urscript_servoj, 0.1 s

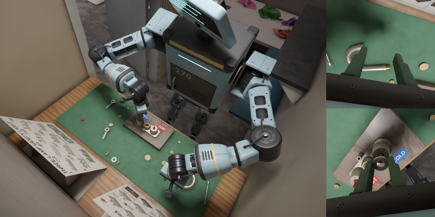R joints 81 43 -84 129 72 -93 121, 325 -153 143, 0 0 -100, -60 -80 0, 27. L joints 110 30 -118 85 99 -67 -125, 522 186 143, 0 0 -100, 4 -100 0, 50. Torso joints 498. Base. Camera 785 244 1058, -51 -29 -81, -57 82 7
servoj([1.4062, 0.7458, -1.4686, 2.2474, 1.2530, -1.6206, 2.1178]) # right
rq_move(192) # right
servoj([1.9191, 0.5155, -2.0558, 1.4870, 1.7330, -1.1619, -2.1887]) # left
rq_move(140) # left
set_torso([0.498])
set_base([0.000, 0.000, 0.0000])

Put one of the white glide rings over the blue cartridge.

servoj([1.4013, 0.7444, -1.4715, 2.2465, 1.2468, -1.6176, 2.1188]) # right
rq_move(204) # right
